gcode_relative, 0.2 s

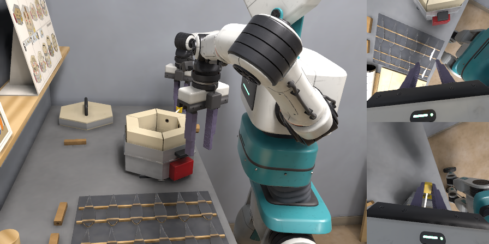R 328 -329 1000, 0 1 -100, -94 34 0, 23. L 278 140 1077, 0 0 -100, -77 -64 0, 53. Base. Camera 342 937 1493, -2 -92 -40, -100 -1 7

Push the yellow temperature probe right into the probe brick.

T1 G91 G1 X2.6 Y3.7 Z0.5 A0.2 B-0.2 C0.5 S21.7
